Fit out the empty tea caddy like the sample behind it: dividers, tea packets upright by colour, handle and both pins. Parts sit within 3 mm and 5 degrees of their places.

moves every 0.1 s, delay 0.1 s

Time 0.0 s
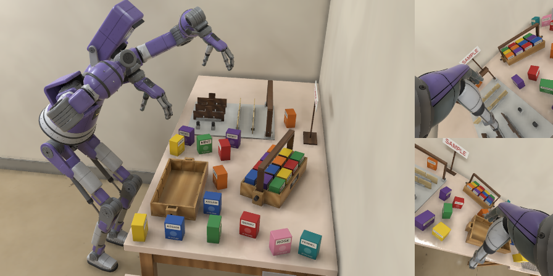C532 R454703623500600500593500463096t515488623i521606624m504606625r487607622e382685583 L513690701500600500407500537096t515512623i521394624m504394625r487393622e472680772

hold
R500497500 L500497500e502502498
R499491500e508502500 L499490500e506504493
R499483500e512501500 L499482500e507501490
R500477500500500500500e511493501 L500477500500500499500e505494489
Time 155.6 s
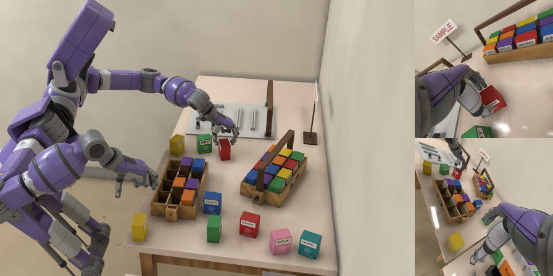C532 R449710513499600500591500542092t516494624i524600625m507601626r490540566e365690474 L520748637500600500402500483046t515484624i523423625m506422625r490460566e440701685

L500502500t500498500i500505500m500505500
Lt500497499i500502499m500502499
Lt501490498i499507499m500507498r500499498
Lt501481496i499509498m500509497r500500497
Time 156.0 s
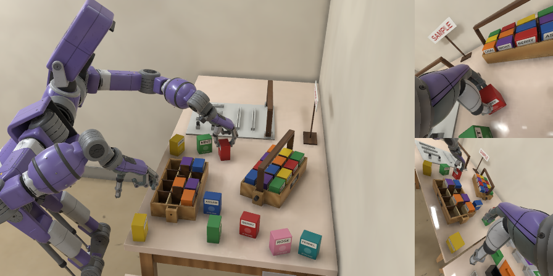C532 R449710513500600500591500543092t516494624i524600625m507601626r490540566e365690474 L520749637500600500402500483037t515480625i524428626m506428626r490460566e440701685

hold
Lt501480496i499511498m499511497r500500497
L500500500r500500497
L499489498500501500500
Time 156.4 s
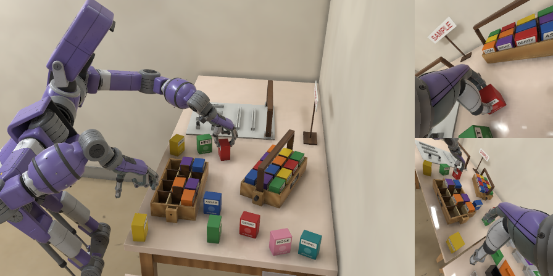C532 R449710513500600500591500543092t516494624i524600625m507601626r490540566e365690474 L520749637500600500402500483034t515479624i523429625m506429625r490460562e440701685

L498475496500503500500t502481495r500500497e502486502
L493463487500505500500e503482501
L487460475500506500500e506481496
L482465464500507500500t501480495r500499498
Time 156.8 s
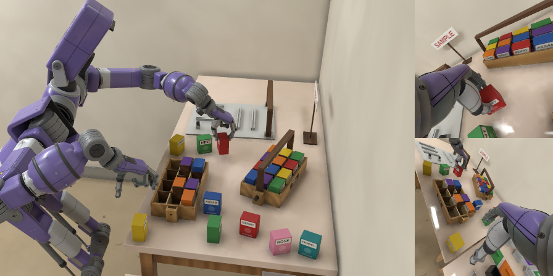C532 R449710513500600500591500543092t516494624i524600625m507601626r490540566e365690474 L518738633500600500401500488034t515479624i523430626m506430625r490460559e441697686

L479472459501507500500
L477478455500507500500
L476482454500507500500r500499499
L475486453500507501500e510492478
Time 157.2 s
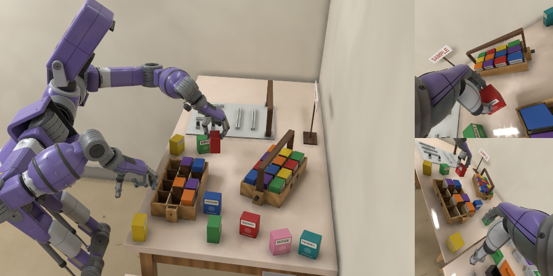C532 R449710513499600500591501542092t516494624i524600625m507601626r490540566e365690474 L509726616501600500400501498034t515479624i523430626m506430625r490459557e445692680

L474489451500507501500e511491473
L475493451500507500500r500499499
L475498451500507500500
L478506459500507500500
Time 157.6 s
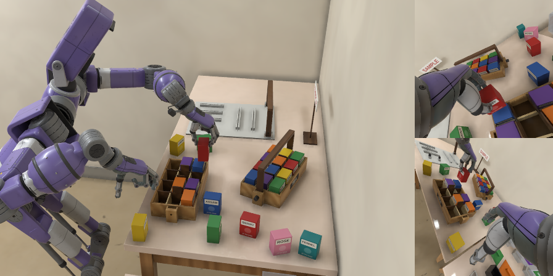C532 R449710513499600500591501543092t516494624i524600625m507601626r490540566e365690474 L498722595501600500400501509034t515479624i523430626m506430625r490457556e449689669

L483515468500506500500
L490522482500504501500
L496525491
L499519498499501500500e499507501
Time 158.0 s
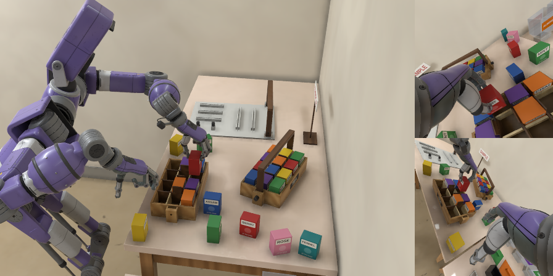C532 R449710513499600500591500543092t516494624i524600625m507601626r490540566e365690474 L492731583500600501401500516034t515479624i523430626m506430625r490457556e451694660

hold
hold
hold
hold
L501501500
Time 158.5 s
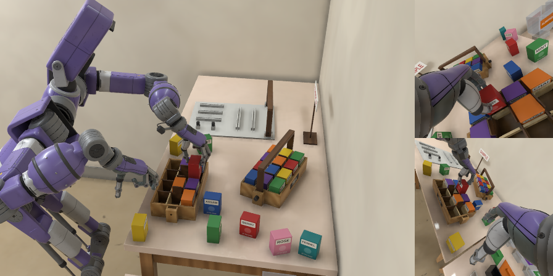C532 R449710513500600500591500543092t516494624i524600625m507601626r490540566e365690474 L492732583500600500401500516034t515479624i523430626m506430625r490457556e450694660

L501502500
L500503500499500500500
L500503500
L501504500499501500500
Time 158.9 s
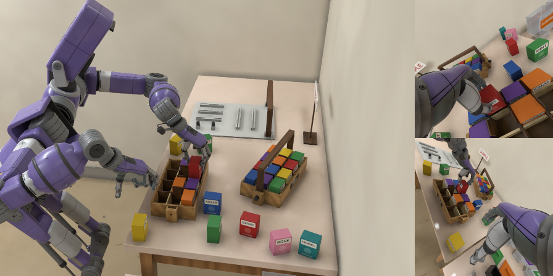C532 R449710513500600500591500543092t516494624i524600625m507601626r490540566e365690474 L492733583500600499401500516034t515479624i523430626m506430625r490457556e450695661

L500506500
L500506500
L500505500
L500505500
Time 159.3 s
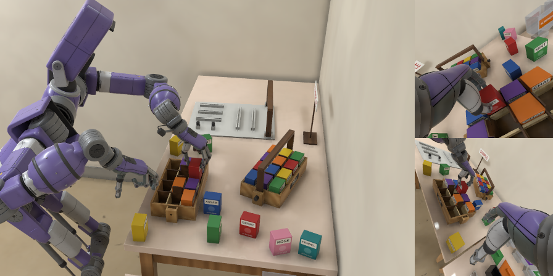C532 R449710513500600500591500543092t516494624i524600625m507601626r490540566e365690474 L492736583500600498402500517034t515479624i523430626m506430625r490457556e450697661

L500506500
L500506500
L500506500
L500506500
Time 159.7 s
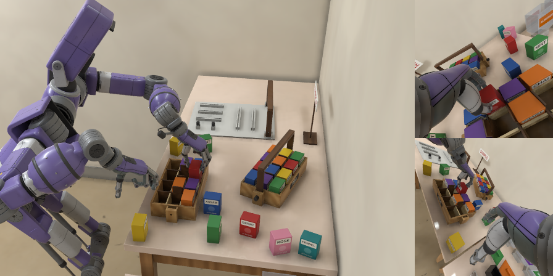C532 R449710513500600500591500543092t516494624i524600625m507601626r490540566e365690474 L492738582500600499402500517034t515479624i523430626m506430625r490457556e450698661

L500506501
L500506501
L500505500
L500505500
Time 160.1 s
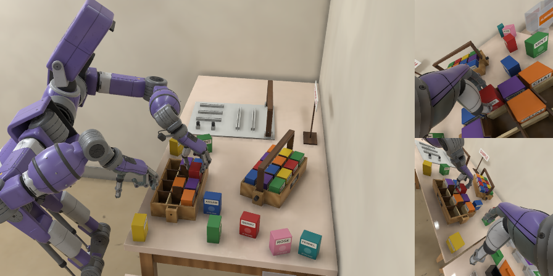C532 R449710513500600500591500543092t516494624i524600625m507601626r490540566e365690474 L492741583500600498402500517034t515479624i523430626m506430625r490457556e449699661

L500505500
L500506500
L500506500
L500506500
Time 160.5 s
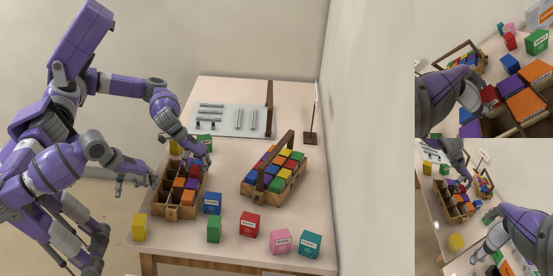C532 R449710513500600500591500543092t516494624i524600625m507601626r490540566e365690474 L492743583500600499402500517034t515479624i523430626m506430625r490457556e449701661

L500505500
L500505500
L500505500
L500506500
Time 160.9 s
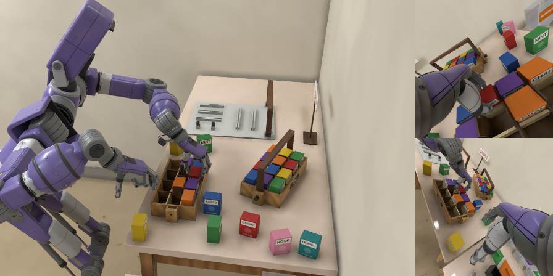C532 R449710513500600500591500543092t516494624i524600625m507601626r490540566e365690474 L492746583500600498402500517034t515479624i523430626m506430625r490457556e449702661

L500506500
L500504500
hold
hold
L500502500t500487497i499507498m500506498
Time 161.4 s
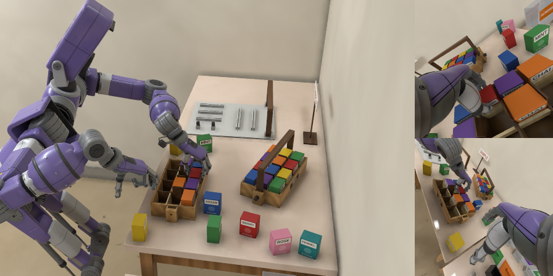C532 R449710513500600500591500543092t516494624i524600625m507601626r490540566e365690474 L492747583500600498402501517035t515479624i523430625m506430625r490457556e448703661

Lt500497500i500502500m500502500
Lt500501500i500499500m500499500
Lt500501500i500498500m500498500
L499501500t500501500i500498500m500498500
L500498500t500502500i500498500m500498500
L500488500t500506500i500492500m500492500r500501502
L500479502500499500500t500511500i500488500m500488500r500502506e503486501
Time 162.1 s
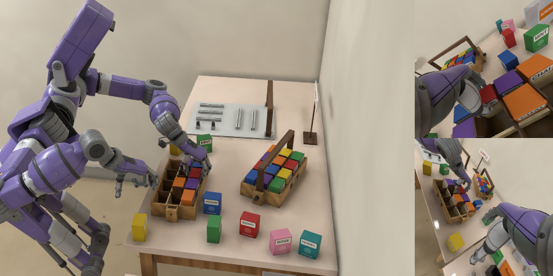C532 R449710513499600500591500543092t516494624i524600625m507601626r490540566e365690474 L492747583500600498402500517040t515482624i523427626m506427626r490457556e448703661

L501476512500496500500t500515500i500484500m500484500r500502508
L503478524500494500500t500517500i500483500m500483500r500502506
L505484538500492501500t500516500i500486500m500484500r500501505
L506490549501490501500t500510500i500490500
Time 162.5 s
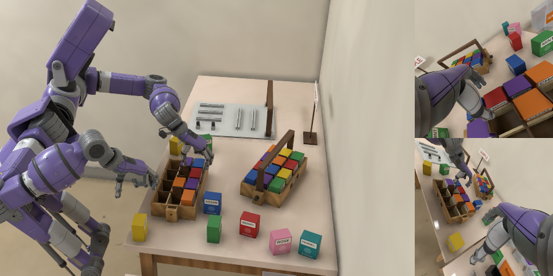C532 R449710513500600500591500543092t516494624i524600625m507601626r490540566e365690474 L493738588500600498401501512072t515497625i523410626m506410626r490459563e449698665

L506494554501490500500e488495538
L506496555501490500500e485494539
L507498555500490500500e483496537
L507500554500490500500e482498534
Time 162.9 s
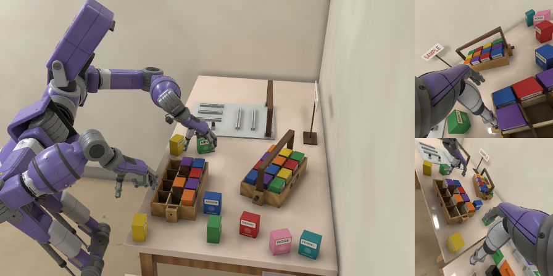C532 R449710513500600500591500543092t516494624i524600625m507601626r490540566e365690474 L495734613500600499400500496092t515507625i524400626m506400626r490460566e442696685

L506502555501489500500e481499531
L506502555501489500500e479498530
L506506551501490500500e480499526
L506511546501491500500
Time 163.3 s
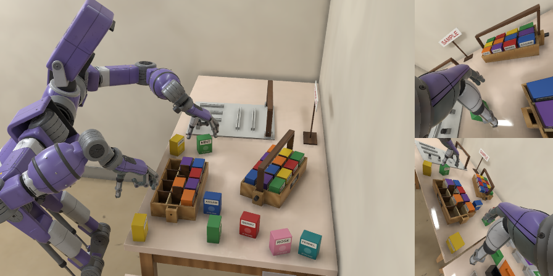C532 R449710513500600500591500543092t516494624i524600625m507601626r490540566e365690474 L498735634501600499402501482092t515507625i523400626m506400626r490460566e435695695

L504516532500493500500
L502517517500496500500
L501511506
L500504501
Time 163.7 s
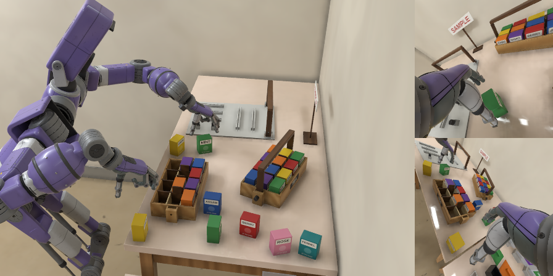C532 R449710513500600500591500542092t516494624i524600625m507601626r490540566e365690474 L499741648501600500404500472092t515507625i523400626m506400626r490460566e429697702

hold
hold
L500507499500499501500t500499500i500501500m500502500
L500513499t500493500i500507500m500507500
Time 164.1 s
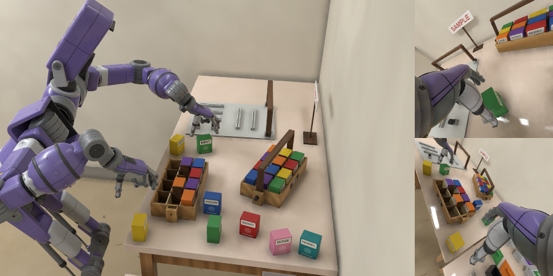C532 R449710513500600500591500543092t516494624i524600625m507601626r490540566e365690474 L499742649501600500404501472092t515507625i523400626m506400626r490460566e429698702

L500516499500499500500t500489500i500510500m500511500
L500514500t500490499i500509499m500511499
L500510500t500491499i500509499m500511499
Lt500490500i500510500m500512500
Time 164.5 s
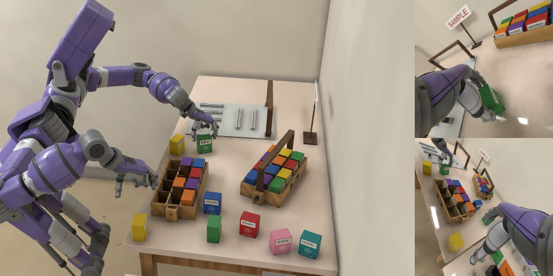C532 R449710513499600500591500543092t516494624i524600625m507601626r490540566e365690474 L499748648500600500404500470069t515496624i523411626m506412625r490460566e429700701

L500501500t500498500i500501500m500501500
Lt500493500i500503500m500502500r500500499
Lt501486499i500505500m500505499r500500497
Lt501478497i500511499m500510498
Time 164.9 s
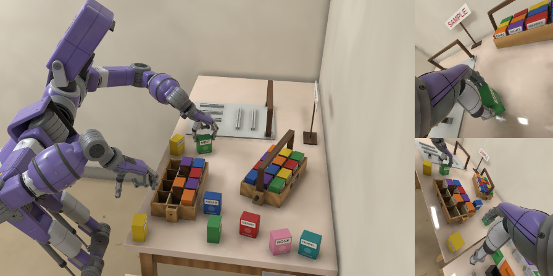C532 R449710513500600500591500543092t516494624i524600625m507601626r490540566e365690474 L499749648500600500404500471055t515487624i523417625m506418625r490460565e428701701

Lm500510498r500500497
Lt501480497i499511499m500512498r500500497
L500498500500501500500i499511499m500512498
L499489499500507500500r500500497
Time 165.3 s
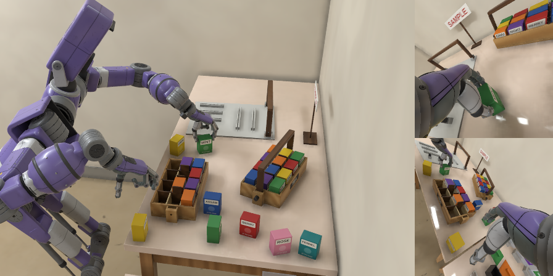C532 R449710513499600500591500543092t516494624i524600625m507601626r490540566e365690474 L499749648500600500404500471052t515486624i524419625m506419625r490460561e428701701

L498478498500515500500r500499497
L496472493500523500500e493482512
L492469487500529500500
L488472481500532500500r500499498
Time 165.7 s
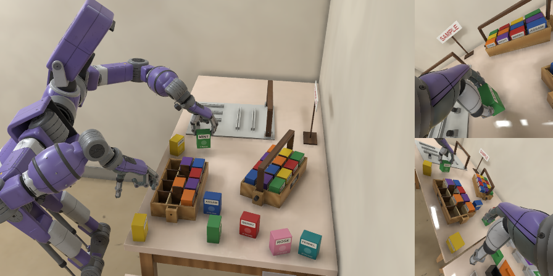C532 R449710513500600500591500543092t516494624i524600625m507601626r490540566e365690474 L497738645500600500400500503052t515486624i524419625m506419625r490459558e426694705

L486477478500532500500
L485482475499531501500
L483484473499532501500r500499499
L482488472500532500500
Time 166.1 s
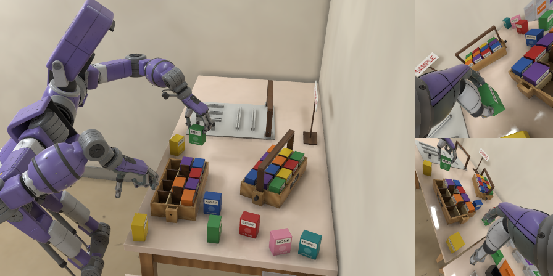C532 R449710513499600500591500542092t516494625i524600625m507601626r490540566e365690474 L492730636500600500410500543052t515486624i524419625m506419625r490458556e425692706

L482490471500531500500e507495494
L482491470499531501500
L481492469499532501500
L481496470500532500500
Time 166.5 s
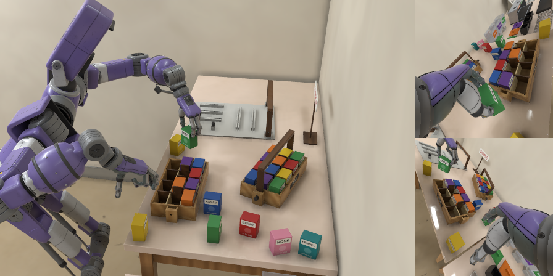C532 R449710513499600500591500543092t516494624i524600625m507601626r490540566e365689474 L484725623500600500440500580052t515486624i524419625m506419625r490457556e428690704

L481497471500531500500
L481498471500531501500
L481500470500532501500
L484506473500530500500e517505476
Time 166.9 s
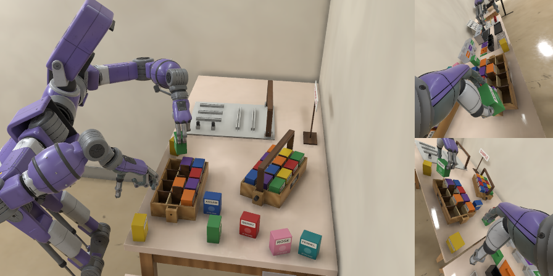C532 R449710513499600500591500543092t516494624i524600625m507601626r490540566e365689474 L475724610500600500483500599052t515486624i524419625m506419625r490457556e434692697

L488513480500525500500e513506480
L493517489500517500500
L497519496500508500500
L499512500
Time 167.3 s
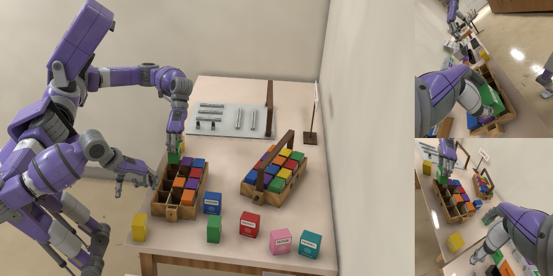C532 R449710513499600500591500542092t516494624i524600625m507601626r490540566e365690474 L471730603500600500515500599052t515486624i524419625m506419625r490457556e440695688

L500504501
L500500500500500500500
hold
hold
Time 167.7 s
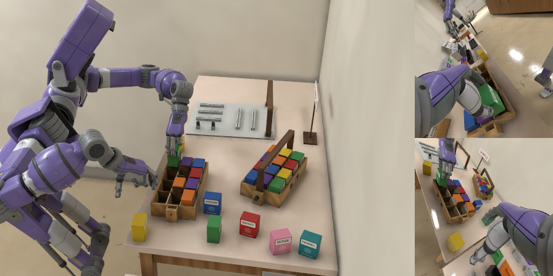C532 R449710513500600500591500543092t516494624i524600625m507601626r490540566e365690474 L471732603500600500516500599052t515486624i524419625m506419625r490457556e440696688

L500502500
L500503500
L500504500
L500505500500501501500
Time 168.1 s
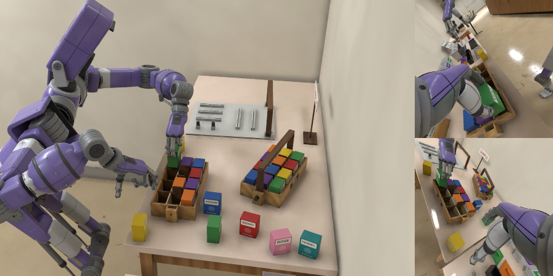C532 R449710513500600500591500543092t516494624i524600625m507601626r490540566e365690474 L471733603500600500516500599052t515486624i524419625m506419625r490457556e440697688

L500505500
L500505500
L500505500
L500506500
